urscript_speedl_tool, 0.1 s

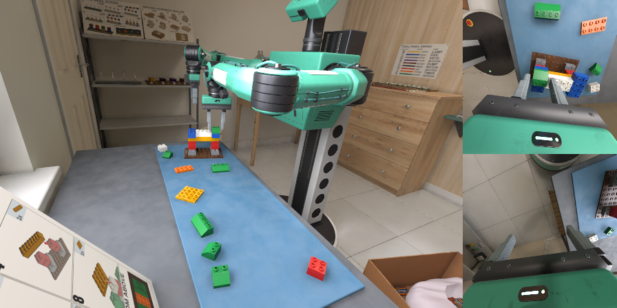R -177 209 1137, -1 100 1, 24 1 -97, 110. L -46 265 870, 1 100 0, -99 1 -16, 41. Base. Camera 401, 3 40 91, 100 -6 0

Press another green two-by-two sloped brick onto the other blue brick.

speedl(in_tool([0.000, 0.000, 0.000, 0.00, 0.00, 0.00]), a=5) # right
rq_move(0) # right
speedl(in_tool([0.037, 0.007, -0.072, 0.00, 0.00, 0.00]), a=5) # left
rq_move(159) # left
set_base([0.000, 0.000, 0.00])
